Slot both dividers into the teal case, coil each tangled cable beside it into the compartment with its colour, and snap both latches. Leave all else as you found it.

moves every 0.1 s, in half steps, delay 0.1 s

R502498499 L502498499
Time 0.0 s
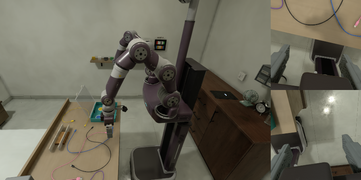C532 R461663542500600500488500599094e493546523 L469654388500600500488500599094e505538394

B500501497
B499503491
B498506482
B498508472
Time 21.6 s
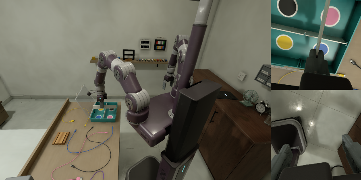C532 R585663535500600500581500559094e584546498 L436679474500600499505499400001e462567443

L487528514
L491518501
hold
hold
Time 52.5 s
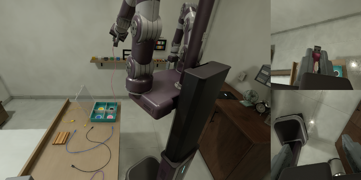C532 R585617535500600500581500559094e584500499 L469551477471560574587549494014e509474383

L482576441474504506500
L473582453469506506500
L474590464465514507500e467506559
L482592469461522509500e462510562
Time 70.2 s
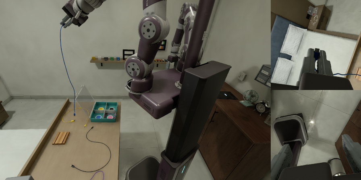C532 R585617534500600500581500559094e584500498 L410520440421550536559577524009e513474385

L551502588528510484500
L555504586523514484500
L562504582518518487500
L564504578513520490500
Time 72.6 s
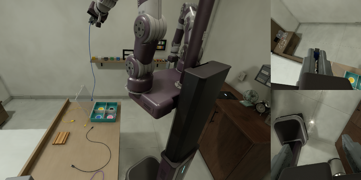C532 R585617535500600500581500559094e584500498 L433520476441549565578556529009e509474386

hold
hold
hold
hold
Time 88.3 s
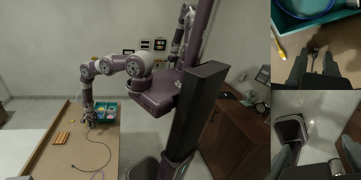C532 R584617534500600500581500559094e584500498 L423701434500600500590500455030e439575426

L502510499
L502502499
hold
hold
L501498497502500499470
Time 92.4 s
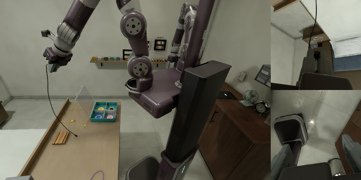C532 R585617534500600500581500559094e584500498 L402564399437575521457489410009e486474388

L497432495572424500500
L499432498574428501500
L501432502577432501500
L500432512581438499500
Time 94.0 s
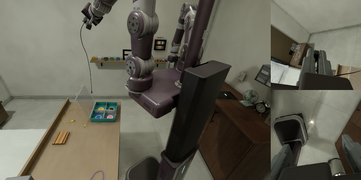C532 R585617535500600500581500559094e584500498 L428519477440537571569570521009e507471388

L638506614513532479500
L642504600509534483500
L622504575506530490500
L594504550504524495500
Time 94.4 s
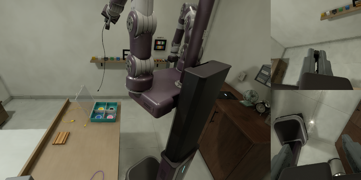C532 R585617535500600500581500559094e584500498 L456519500463538585582557510009e504471392

L554502524502516499500
hold
hold
hold
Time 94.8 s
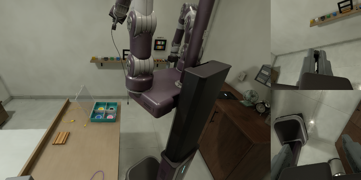C532 R585617535500600500581500559094e584500498 L465520506471537588583555504009e504471395

hold
hold
hold
L499498494
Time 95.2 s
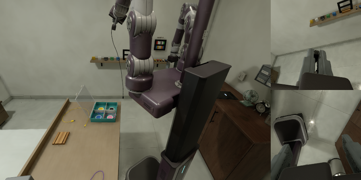C532 R585617535500600500581500559094e584500498 L465520506472538588583555503009e504471395

hold
hold
hold
hold
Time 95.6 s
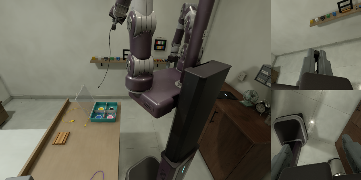C532 R585617535500600500581500559094e584500498 L465520505472538588583556503009e504471394

hold
hold
hold
hold
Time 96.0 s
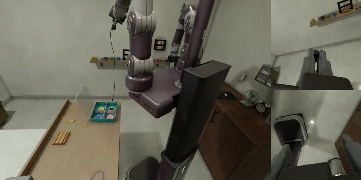C532 R585617535500600500581500559094e584500498 L465520505472538588583556503009e504471394

hold
hold
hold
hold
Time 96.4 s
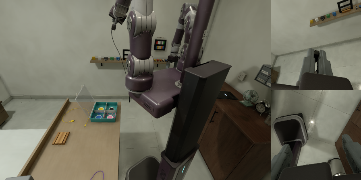C532 R585617535500600500581500559094e584500498 L465520505472538588583556503009e504471394

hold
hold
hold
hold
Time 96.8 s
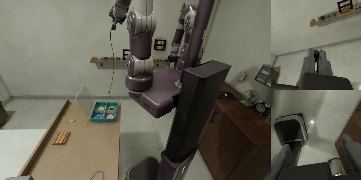C532 R585617535500600500581500559094e584500498 L465520505472538588583556503009e504471394

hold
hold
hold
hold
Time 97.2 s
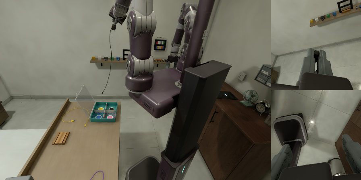C532 R585617535500600500581500559094e584500498 L465520505472538588583556503009e504471394

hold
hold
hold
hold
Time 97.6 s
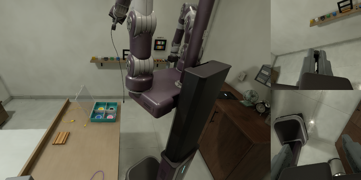C532 R585617535500600500581500559094e584500498 L465520505472538588583556503009e504471394

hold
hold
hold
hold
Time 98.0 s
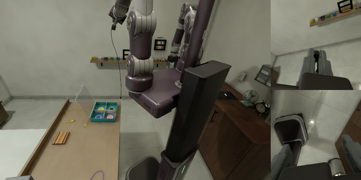C532 R585617535500600500581500559094e584500498 L465520505472538588583556503009e504471394

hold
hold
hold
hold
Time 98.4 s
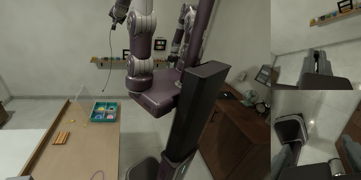C532 R585617535500600500581500559094e584500498 L465520505472538588583556503009e504471394

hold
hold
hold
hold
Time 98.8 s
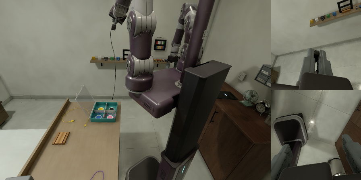C532 R585617535500600500581500559094e584500498 L465520505472538588583556503009e504471394

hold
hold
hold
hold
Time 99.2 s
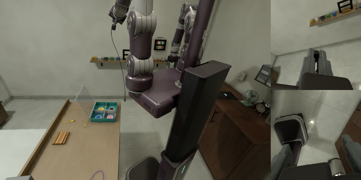C532 R585617535500600500581500559094e584500498 L465520505472538588583556503009e504471394

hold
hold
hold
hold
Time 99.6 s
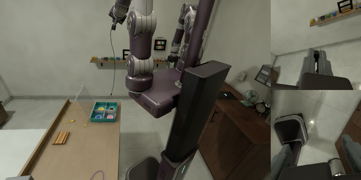C532 R585617535500600500581500559094e584500498 L465520505472538588583556503009e504471394

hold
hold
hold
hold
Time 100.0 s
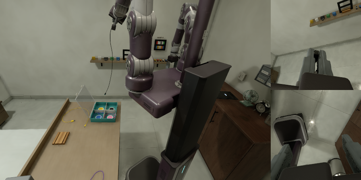C532 R585617535500600500581500559094e584500498 L465520505472538588583556503009e504471394

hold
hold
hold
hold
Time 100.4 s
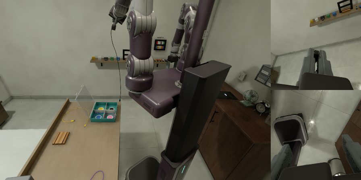C532 R585617535500600500581500559094e584500498 L465520505472538588583556503009e504471394

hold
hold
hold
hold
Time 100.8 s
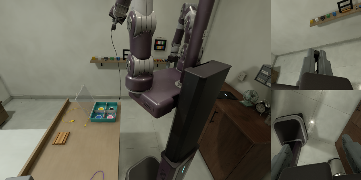C532 R585617535500600500581500559094e584500498 L465520505472538588583556503009e504471394

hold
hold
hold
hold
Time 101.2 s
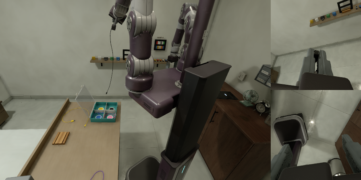C532 R585617535500600500581500559094e584500498 L465520505472538588583556503009e504471394

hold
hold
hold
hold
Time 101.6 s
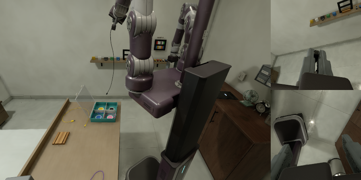C532 R585617535500600500581500559094e584500498 L465520505472538588583556503009e504471394

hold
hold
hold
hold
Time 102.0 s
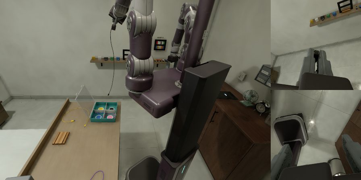C532 R585617535500600500581500559094e584500498 L465520505472538588583556503009e504471394

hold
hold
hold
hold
